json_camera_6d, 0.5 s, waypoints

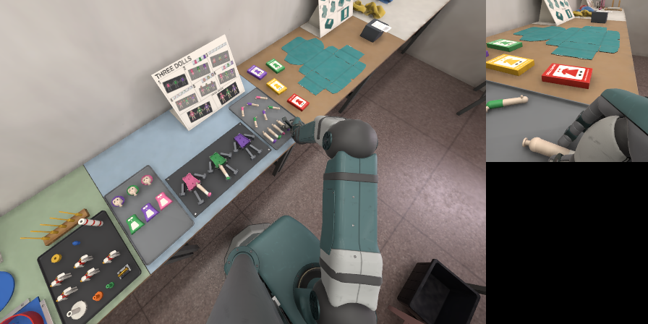R 223 -198 945, -47 -4 88, 73 -59 36, 3, tips 15 34 124, 16 61 125, 6 44 67. Base. Head 53 66. Camera 1601, 0 -41 -91
{"arm": {"position": [0.223, -0.198, 0.945], "rotation": [-0.501, -0.809, -0.306, 0.728, -0.586, 0.357], "gripper": 0.003, "thumb": [0.015, 0.034, 0.124], "index": [0.016, 0.061, 0.125], "middle": [0.006, 0.044, 0.067]}, "base": [0.000, 0.000, 0.000], "head": [0.930, 1.151]}

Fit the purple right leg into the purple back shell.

{"arm": {"position": [0.228, -0.226, 0.904], "rotation": [-0.493, -0.814, -0.307, 0.733, -0.579, 0.358], "gripper": 0.000, "thumb": [0.015, 0.042, 0.123], "index": [0.016, 0.054, 0.124], "middle": [0.006, 0.044, 0.066]}, "base": [0.000, 0.000, -0.001], "head": [0.929, 1.150]}
